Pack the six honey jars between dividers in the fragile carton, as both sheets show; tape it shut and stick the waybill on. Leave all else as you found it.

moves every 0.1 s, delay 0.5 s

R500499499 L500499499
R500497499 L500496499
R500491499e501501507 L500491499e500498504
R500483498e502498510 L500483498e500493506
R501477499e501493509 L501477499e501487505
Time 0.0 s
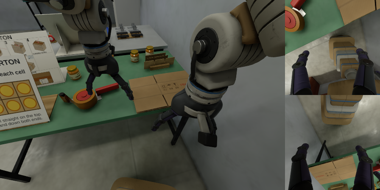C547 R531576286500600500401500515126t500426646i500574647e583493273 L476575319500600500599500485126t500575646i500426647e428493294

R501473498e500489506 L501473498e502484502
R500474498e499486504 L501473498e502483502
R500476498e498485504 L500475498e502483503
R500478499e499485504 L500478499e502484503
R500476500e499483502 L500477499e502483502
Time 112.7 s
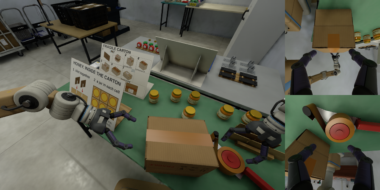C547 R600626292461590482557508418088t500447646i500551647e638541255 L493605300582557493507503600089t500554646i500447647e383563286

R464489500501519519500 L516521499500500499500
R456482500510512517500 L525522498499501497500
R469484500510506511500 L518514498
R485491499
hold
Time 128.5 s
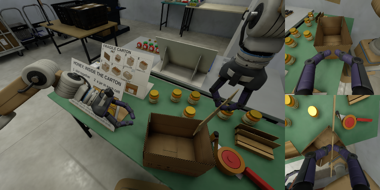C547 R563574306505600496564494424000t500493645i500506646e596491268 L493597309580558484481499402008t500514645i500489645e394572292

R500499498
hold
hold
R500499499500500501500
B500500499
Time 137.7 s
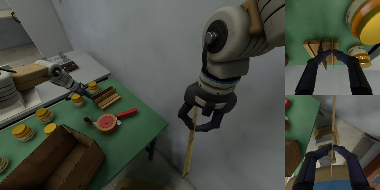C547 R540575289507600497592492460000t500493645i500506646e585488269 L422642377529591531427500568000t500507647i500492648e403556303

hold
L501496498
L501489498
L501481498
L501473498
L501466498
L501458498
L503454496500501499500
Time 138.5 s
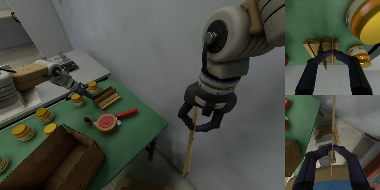C547 R540575289507600497592492460000t500493645i500506646e585488269 L422642377529591531427500568000t500506645i500493646e403556303

L514453486497503496500
L525453474493506493500
L532456467493510493500
L536458464494514494500
L537460462495517495500e499480498
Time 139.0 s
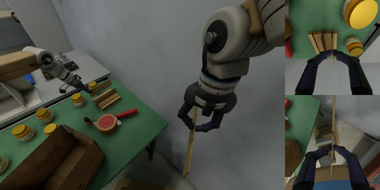C547 R540575289507600497592492460000t500493645i500506646e585488269 L422626377529591531427500568000t500506645i500493646e398548302

L537462461495520496500e502474499
L536463458496522497500e506470499
L535466456496523498500e506471498
L534466454497523498500e507473498
L532467453498524499500e509474498
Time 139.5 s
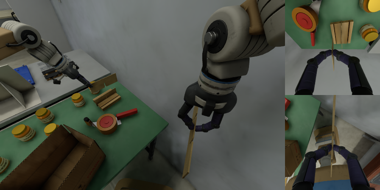C547 R540575289507600497592492460000t500493645i500506646e585489269 L434606365540589520437511577000t500506645i500493646e392538298

L531466452499525499500e510472497
L530467452499525500500e512472497
L530467451500525500500
L530466451501525500500
L531465452503524500500
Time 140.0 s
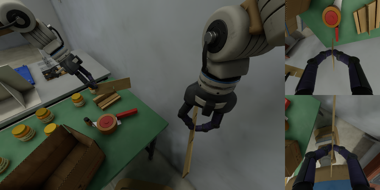C547 R540575289507600497592492460000t500493645i500506646e585488269 L453586342547588497473518595000t500506645i500493646e392524296

L533464453504523500500
L534464455506521499500
L537465458507519498500
L542477466504512498500
L547490476
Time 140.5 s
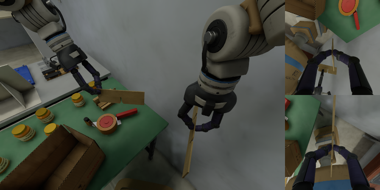C547 R540575289507600497592492460000t500493645i500506646e585488269 L468569318541589480515515598000t500506645i500493646e397511294

L549498481e537494511
L550500482
L547501482
L544503482
L542505483
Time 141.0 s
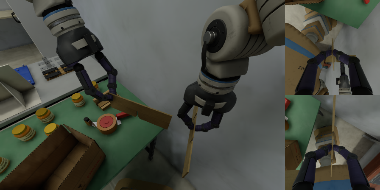C547 R540575289507600497592492460000t500493645i500506646e584488269 L486555299536591478542505591000t500506645i500493646e407500293

L538507485
L525505489
hold
hold
L499498499
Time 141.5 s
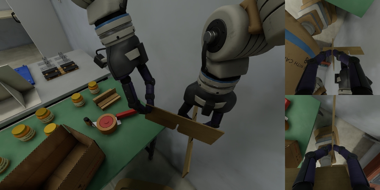C547 R540575289507600497592492460000t500493645i500506646e584488269 L510556290536591477543506590000t500506645i500493646e427497298

hold
L500499499
L501502499
L502506500
L502508499
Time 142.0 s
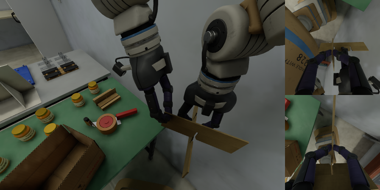C547 R540575289507600497592493460000t500493645i500506646e584488269 L518558287536590477543506590000t500506645i500493646e436498299

L501509499501500500500
L500510499
L499511498
L499515498
L499519499
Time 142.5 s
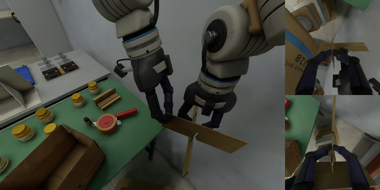C547 R540575289507600497592493460000t500493645i500506646e584488269 L519559288536590477543506590000t500506645i500493646e437499300

L500521499
L500520499
L500517499
L499511499500500500500t500484492i500525486e501505503
L499505498t500494497i500509496e501500500
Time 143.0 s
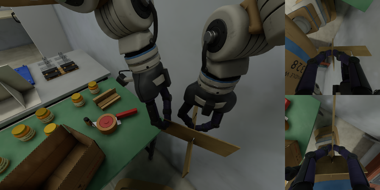C547 R540575289507600497592493460000t500493645i500506646e584488269 L519566287536590478543505590000t500506645i500493646e437502302

Lt500501500i500499500
Lt500503500i500497500
Lt500505500i500496500
Lt500507500i500494500
L500499499
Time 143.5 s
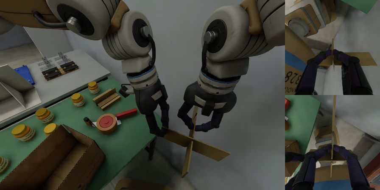C547 R540575289507600497592493460000t500493645i500506646e584489269 L519575287536590477543506590000t500507645i500493646e438507305

hold
hold
hold
hold
hold
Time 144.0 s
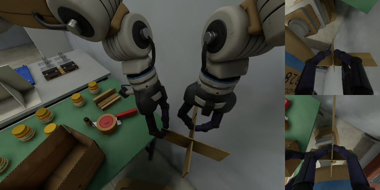C547 R540575289507600497592493460000t500493645i500506646e584489269 L519576287536590477543506590009t500514645i500488646e438507304

L499499499
L498499499
L498499499
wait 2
L497491501
L492482503
L485475507
L478476513500499501500
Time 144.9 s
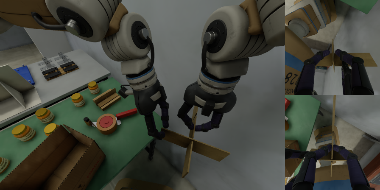C547 R540575289507600497592493460000t500493645i500506646e584489269 L518576288536590477542505590014t500516646i500485647e437507305

L474492528498492501500
L472512542497485502500
L469525549496481503500
L467527547496481503500
R499498498 L464529544497481503500
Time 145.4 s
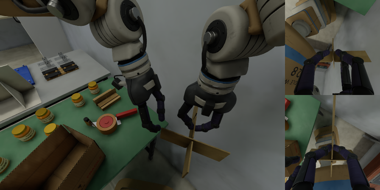C547 R540575289507600497592493460000t500493645i500506646e584489269 L514569290536590478542505590014t500516646i500485647e433504303

L463529541498482503500
L461530539498482502500
R500499499500500499500 L461531538498483501500e478517499
L460533537499483501500
L460532535501483501500
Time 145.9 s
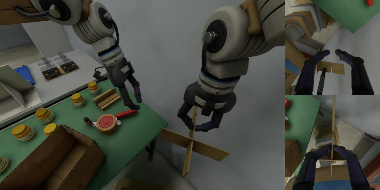C547 R540575289507600497592493460000t500493645i500506646e584489269 L498577312539590482516513598014t500516646i500485647e420510304

R500499498 L460533535502482501500
L461532535502483500500
L461533536503483500500
R500499499 L461533536505483500500
L461532535506482500500
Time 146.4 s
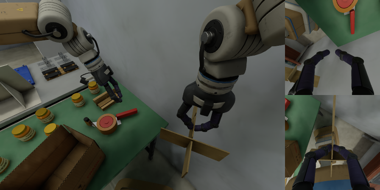C547 R540575289508600497591492460000t500493645i500506646e583488269 L478594333541591490485517597014t500516646i500485647e408519304

R500498499500501500500 L460532534506482501500
L459531531506483502500
L457531529507483503500
L454532526507483504500
L456530522506484505500
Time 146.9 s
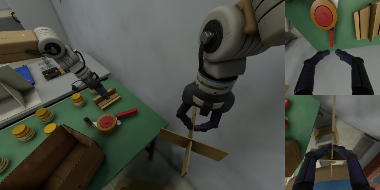C547 R539575289508600497591492460000t500493645i500506646e583488269 L457612352542591507456513589014t500516646i500485647e399531302

L472518513504490503500
hold
L501498500
hold
hold
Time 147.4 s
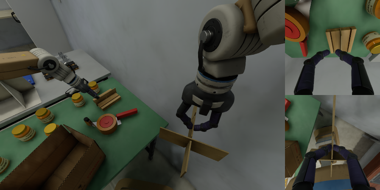C547 R539575289508600497591492460000t500493645i500506646e583488269 L433629368532591527431503573014t500516646i500485647e395542300

L504510498500499501500
L506522498e511512506
L505523498e511512506
L503516498501500500500t500496501i500505500
L501507498
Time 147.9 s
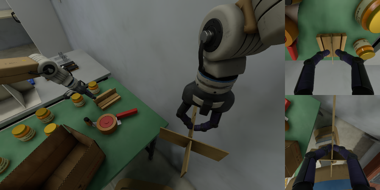C547 R539575289508600497591492460000t500493645i500506646e583488269 L428633371529591531427500569014t500516646i500485647e394545300

R500499498501500500500 Lt500496500i500505500
Lt500494500i500505500
Lt500494500i500505500
Lt500495500i500505500
Lt500496498i500507497
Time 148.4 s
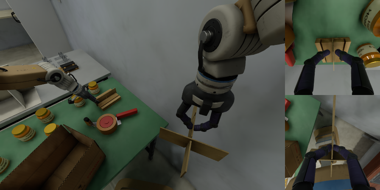C547 R539575289508600497591492460000t500493645i500506646e583488269 L429642370528591531427500568013t500515646i500486647e397549301

Lt500488493i500520489
Lt500480488i500530480
Lt500478487i500532479
Lt500478487
hold
hold
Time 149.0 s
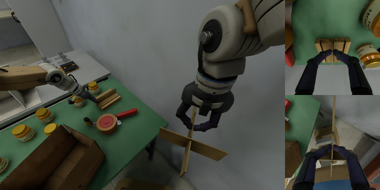C547 R539575289508600497591492460000t500493645i500506646e583488269 L429642370528591531427500568000t500508646i500492647e397550301

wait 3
L501497498
L501490498
L500481499
L500473499
L501467498
L502458498
L504455497499502500500
L519455491498510498500
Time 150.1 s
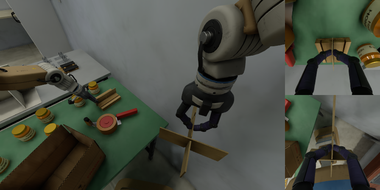C547 R539575289508600497591492460000t500493645i500506646e583488269 L429641370528591531427499568000t500506645i500493646e396549301

L535458483496520497500
L542460479496525497500
L544458477496526497500e520475509
L543458475496525497500e521474508
L542459474497524498500
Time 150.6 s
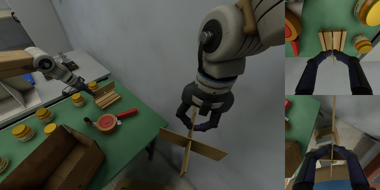C547 R539575289508600497591492460000t500493645i500506646e583488269 L430624370529591531427499569000t500506645i500493646e393540299

L542457473498524499500
L541457472499523500500
L541457471500523500500
L541457471500522500500
L539458471500521501500
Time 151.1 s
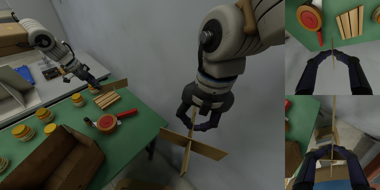C547 R539575289508600497591492459000t500493645i500506646e583488269 L449603360542590512459507591000t500506645i500493646e398527301

L538458469500521501500
L537458467501520500500
L535459465501520500500
L532460464500519500500
L532462463500517499500
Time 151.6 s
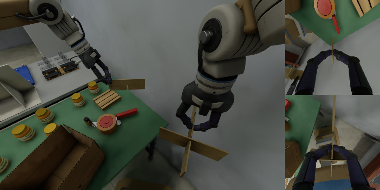C547 R539574289508600497591492460000t500493645i500506646e583488269 L470581346543590495498507600000t500506645i500493646e409514302

L537476466500511499500
L541491470
L544499474499501500500
L544500475
L542502476
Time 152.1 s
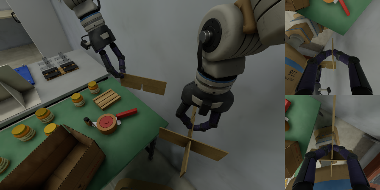C547 R539574289508600497591492460000t500493645i500506646e582488269 L488560330538591482533505594000t500506645i500493646e424500299

L540503476
L538505478
L534506480
L522504487
hold
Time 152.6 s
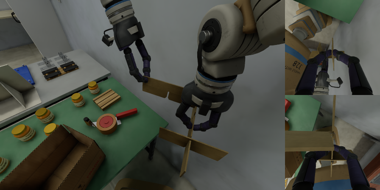C547 R539575289508600497591492459000t500493645i500506646e582488269 L508555315536591478542505591000t500506645i500493646e437497298

hold
hold
hold
hold
L499502499
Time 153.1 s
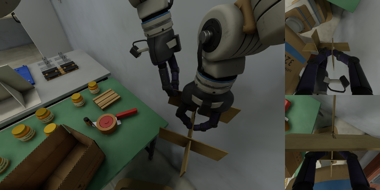C547 R539575289508600497591492460000t500493645i500506646e582488269 L526557306536591478542506591000t500506645i500493646e449499298

L498505499500501500500
L498508499
L499509498e498503503
L500509498
L499510499
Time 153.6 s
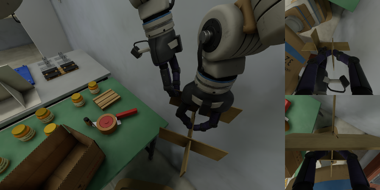C547 R539574289508600497591492460000t500493645i500506646e582488269 L527557306536590478542505591000t500506645i500493646e449499298

L499515499
L499519499
L500521499
L500520498
L499517498
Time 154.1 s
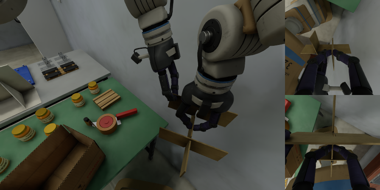C547 R539575289508600497591492460000t500493645i500506646e582488269 L526562306536591477543506590000t500506645i500493646e448501300

L499511499t500484492i500525486
L499506499t500494497i500509496
Lt500501500i500499500
Lt500503500i500497500
Lt500505500i500496500
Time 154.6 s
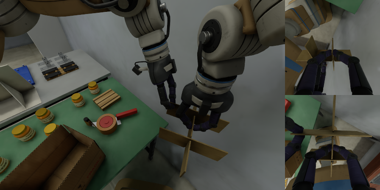C547 R539575289508600497591492460000t500493645i500506646e582488269 L526572306536590477543506590000t500506645i500493646e447507304

Lt500507500i500493500
Li500494500
Li500496500
Li500499500
hold
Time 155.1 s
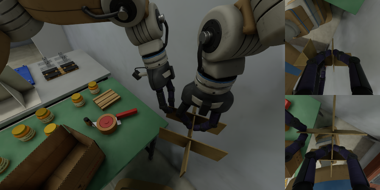C547 R539575289508600497591492460000t500493645i500506646e582488269 L526575306536590477543506590001t500509646i500491647e447509305

hold
L497491500
L492482503
L485475507
R503498499500501500500 L480473509
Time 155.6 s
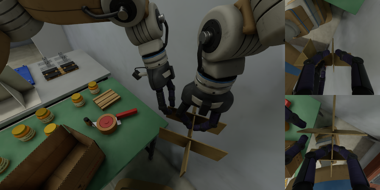C547 R539575289508600497591492460000t500493645i500506646e582488269 L526575306536590477543506590014t500516646i500485646e447509305

R521493500500505500500 L485481506
R541486499500508500500
R551481493500507500500 L500499499
R552478486
R546476477500498500500
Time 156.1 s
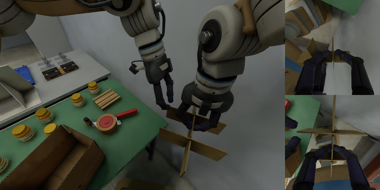C547 R539575289508600497591492460000t500493645i500506646e582488269 L523570308536590478543505590014t500516646i500485646e444506303

R541476469500494499500e533490455
R539479462500493499500e530490449
R535484461499494499500e527496453
R522491473
hold
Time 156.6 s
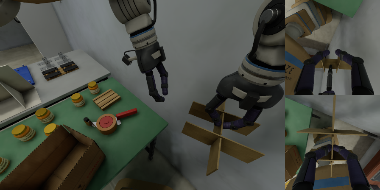C547 R555569288507600497587493451000t500493645i500506646e599486260 L519565310536590477543505590014t500516646i500485646e442503302

hold
hold
hold
hold
R499498497
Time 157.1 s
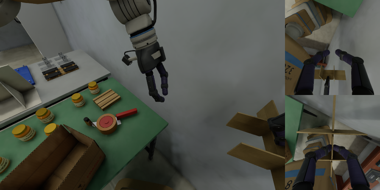C547 R576560272506600498591494459000t500493645i500506646e616485239 L519565310536591477543505590014t500516646i500485646e441503303

R498497498 L499499498
hold
hold
R498499498
hold
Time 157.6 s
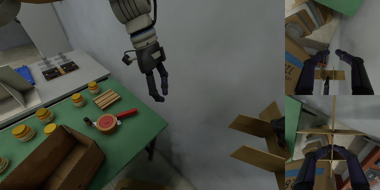C547 R577560272507600497591492459000t500493645i500506646e615484238 L519565310536590477543506590014t500516646i500485646e442503302

hold
B499501502
B497503505
B496505508
B495506510
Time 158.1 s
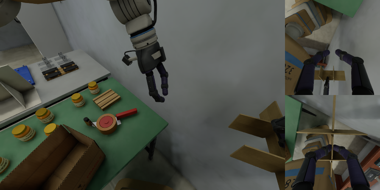C547 R576559271507600497591492459000t500493645i500506646e615484238 L519565310536591477543506590014t500516646i500485646e442503302

B494507512
B494508513
B494508513
B494508512
B495507511
